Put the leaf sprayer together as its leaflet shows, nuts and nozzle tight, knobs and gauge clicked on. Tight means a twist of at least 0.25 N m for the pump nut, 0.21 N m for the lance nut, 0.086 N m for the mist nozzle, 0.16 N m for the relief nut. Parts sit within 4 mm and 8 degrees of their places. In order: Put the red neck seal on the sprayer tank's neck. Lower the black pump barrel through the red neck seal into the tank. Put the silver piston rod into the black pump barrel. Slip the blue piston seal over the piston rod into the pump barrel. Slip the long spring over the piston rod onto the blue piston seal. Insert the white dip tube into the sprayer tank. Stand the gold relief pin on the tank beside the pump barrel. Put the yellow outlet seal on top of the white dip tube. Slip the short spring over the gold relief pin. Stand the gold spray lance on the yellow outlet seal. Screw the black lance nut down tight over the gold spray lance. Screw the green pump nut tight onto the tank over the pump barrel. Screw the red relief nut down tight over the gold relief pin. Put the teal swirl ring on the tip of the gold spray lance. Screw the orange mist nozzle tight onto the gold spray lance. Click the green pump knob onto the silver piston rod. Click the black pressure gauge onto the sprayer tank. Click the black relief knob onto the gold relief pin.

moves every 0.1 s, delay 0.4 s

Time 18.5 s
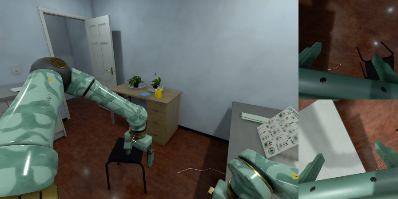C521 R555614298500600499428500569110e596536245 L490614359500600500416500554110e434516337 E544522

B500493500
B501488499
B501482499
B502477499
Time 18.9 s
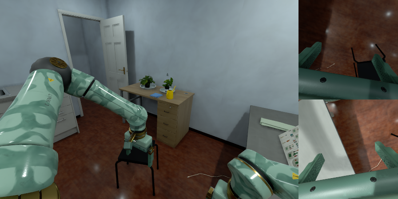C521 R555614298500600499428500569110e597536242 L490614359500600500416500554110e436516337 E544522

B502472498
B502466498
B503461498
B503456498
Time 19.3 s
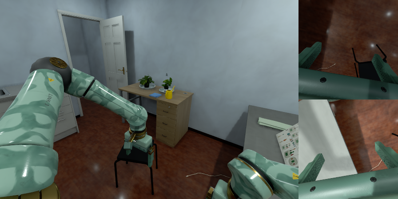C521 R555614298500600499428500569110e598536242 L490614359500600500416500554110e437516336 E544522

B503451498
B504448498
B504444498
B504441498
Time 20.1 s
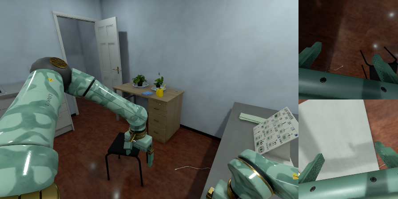C521 R555614298500600499428500569110e599536241 L490614359500600500416500554110e439516335 E544522

B505429497
B505427497
B505426497
B505426497
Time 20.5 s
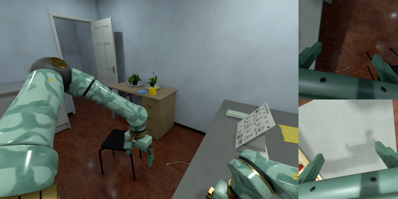C521 R555614298500600500428500569110e599536241 L490614359500600500416500554110e439516335 E544522

B505428497
B505427497
B505428497
B504431497
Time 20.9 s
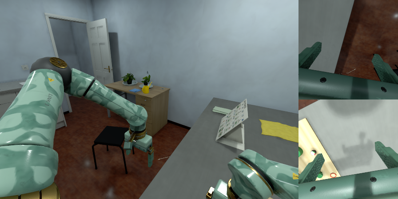C521 R555614299500600500428500569110e599536241 L490614359500600500416500554110e439516335 E544522

B504432497
B504435497
B505437498
B505439498
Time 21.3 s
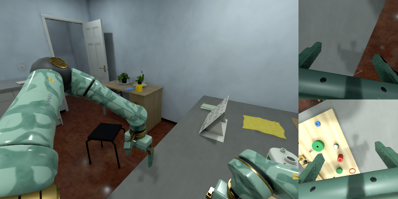C521 R555614299500600500428500569110e599536241 L490614359500600500416500554110e438516335 E544522

B504444497
B503447498
B503452498
B503456498
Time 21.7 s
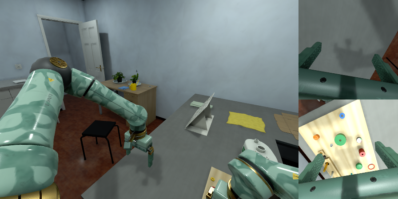C521 R555614299500600500428500569110e596536243 L490614359500600500416500554110e435516338 E544522

B503461498
B502465499
B502471499
B502476499
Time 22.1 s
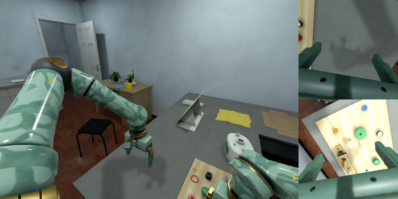C521 R555614299500600500428500569110e598536242 L490614359500600500416500554110e437516336 E544522

B501481499
B501487499
B501493500
B500497501
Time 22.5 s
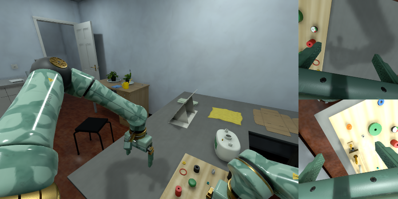C521 R555614299500600500428500569110e596536243 L490614359500600500416500554110e436516338 E544522

B500495505
B502490513
B503485520
B504479527
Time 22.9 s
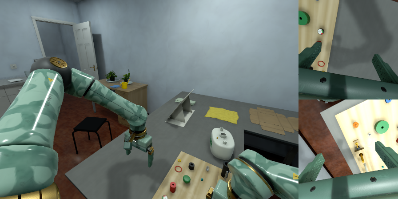C521 R555614299500600500428500569110e596536243 L490614359500600500416500554110e435516337 E544522

B506473535
B507468542
B508463549
B510458554
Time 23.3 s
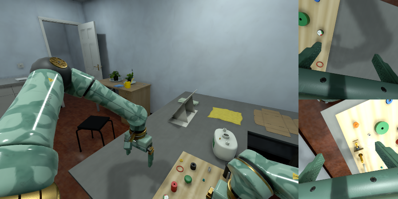C521 R555614298500600500428500569110e597536244 L490614359500600500416500554110e435516336 E544522

B511454559
B512449565
B513446570
B514443574
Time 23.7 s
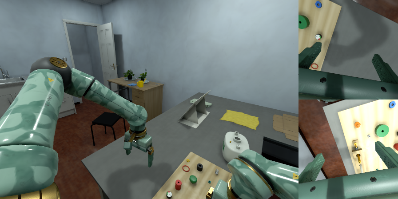C521 R555614299500600500428500569110e598536244 L490614359500600500416500554110e435516335 E544522

B514441576
B515438580
B516438580
B516437582
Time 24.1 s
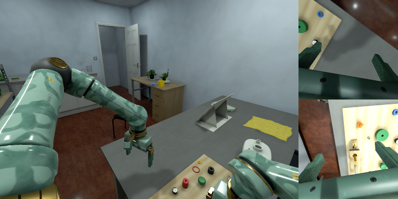C521 R555614299500600500428500569110e596536243 L490614359500600500416500554110e436516337 E544522

B517436584
B517435584
B516437581
B515437581
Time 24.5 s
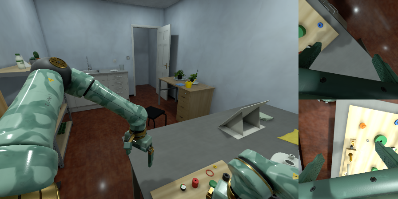C521 R555614299500600500428500569110e599536245 L490614359500600500416500554110e435516334 E544522

B515440577
B515441577
B513445572
B512448567
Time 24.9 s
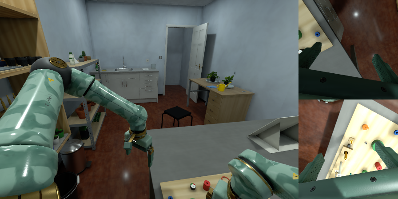C521 R555614299500600500428500569110e598536245 L490614359500600500416500554110e435516334 E544522

B512451563
B511456557
B509460552
B508464546
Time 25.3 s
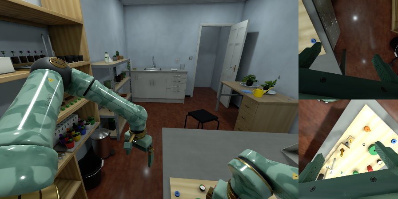C521 R555614299500600500428500569110e598536244 L490614359500600500416500554110e435516334 E544522

B507469540
B505475533
B503480525
B502486517
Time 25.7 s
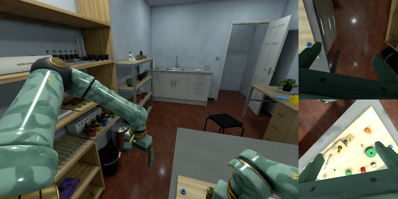C521 R555614298500600500428500569110e597536244 L490614359500600500416500554110e435516335 E544522

B502492510
B501496504
B502496500
B505491500
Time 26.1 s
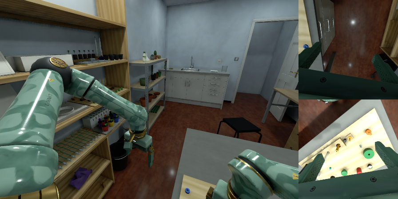C521 R555614299500600500428500569110e596536243 L490614359500600500416500554110e435516337 E544522

B508484500
B510478501
B513472501
B515467502
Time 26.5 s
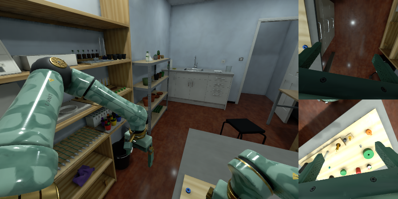C521 R555614298500600500428500569110e598536243 L490614359500600500416500554110e437516337 E544522

B517463502
B520458502
B522453502
B524449502
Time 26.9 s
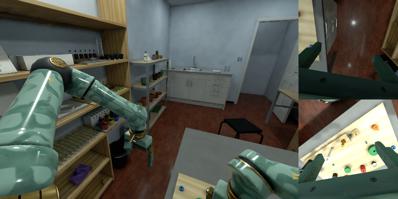C521 R555614298500600500428500569110e598536242 L490614359500600500416500554110e438516336 E544522

B525447503
B525446503
B526443503
B527443503
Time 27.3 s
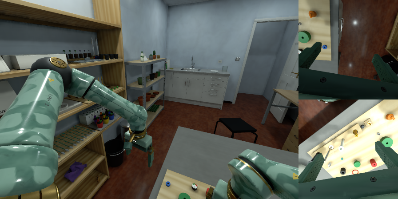C521 R555614298500600500428500569110e597536243 L490614359500600500416500554110e436516337 E544522

B528442503
B527441502
B526443502
B526446503
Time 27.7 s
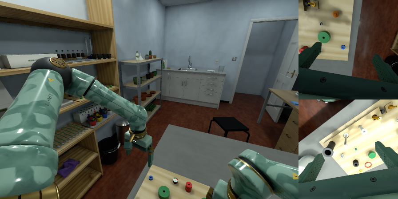C521 R555614298500600500428500569110e600536242 L490614359500600500416500554110e439516336 E544522

B525448503
B524449502
B521454502
B520457502
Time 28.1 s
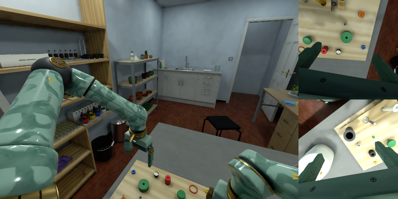C521 R555614299500600500428500569110e599536243 L490614359500600500416500554110e438516337 E544522

B518462502
B516466502
B513472501
B510477501
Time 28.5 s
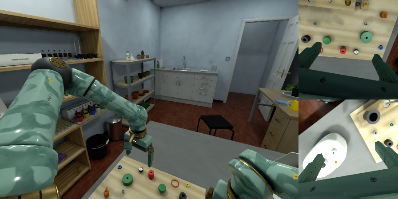C521 R555614299500600500428500569110e598536243 L490614359500600500416500554110e437516337 E544522

B507484501
B505490501
hold
hold
